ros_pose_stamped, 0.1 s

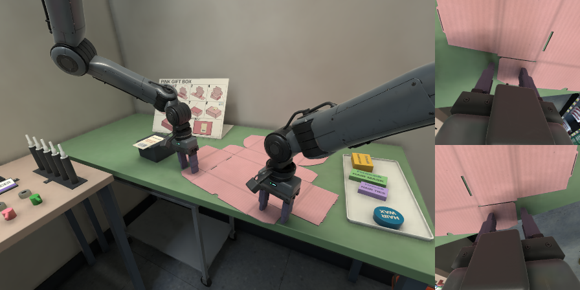R 142 -166 16, 2 8 -100, -26 -96 -8, 55. L 236 184 16, -2 -8 -100, -25 -96 8, 55. Base. Camera -307 -278 445, 77 47 -44, 49 -87 -7
right_pose: {position: {x: 0.1420, y: -0.1663, z: 0.0163}, orientation: {x: -0.991, y: 0.129, z: -0.005, w: 0.039}}
right_gripper: {position: 0.0550}
left_pose: {position: {x: 0.2356, y: 0.1837, z: 0.0160}, orientation: {x: 0.991, y: -0.129, z: -0.007, w: 0.040}}
left_gripper: {position: 0.0550}
base: {forward: 0.0000, left: 0.0000, turn_left: 0.000}

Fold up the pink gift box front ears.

right_pose: {position: {x: 0.1420, y: -0.1663, z: 0.0113}, orientation: {x: -0.991, y: 0.129, z: -0.005, w: 0.039}}
left_pose: {position: {x: 0.2356, y: 0.1837, z: 0.0110}, orientation: {x: 0.991, y: -0.129, z: -0.005, w: 0.040}}
